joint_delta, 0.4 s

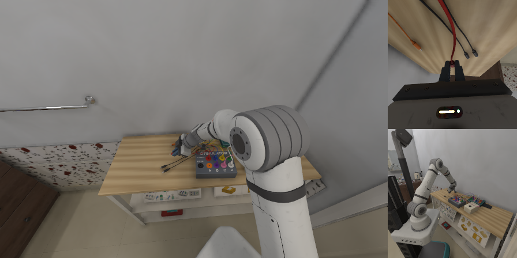R joints -65 35 103 61 40 55, 203 594 76, -39 49 -78, -65 -75 -15, 10. Torso joints 407. Base. Head 46 43. Camera -19 210 663, 51 53 -68, 72 -69 0

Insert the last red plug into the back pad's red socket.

R537463482438529386495
